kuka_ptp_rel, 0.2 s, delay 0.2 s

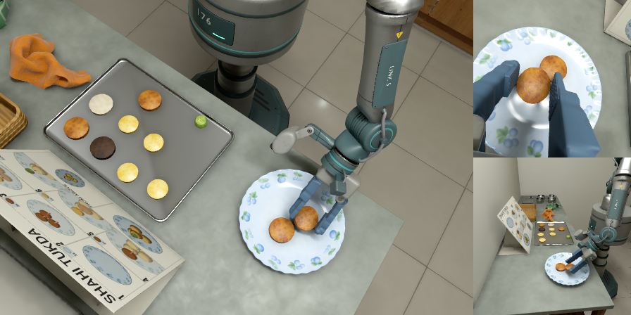R joints -65 56 100 -85 39 -45, 432 488 871, 68 -3 -73, 6 -99 10, 51. Torso joints 262. Camera 761 487 1745, -36 -19 -91, -63 77 8

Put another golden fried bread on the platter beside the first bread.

GRIP(50.0)
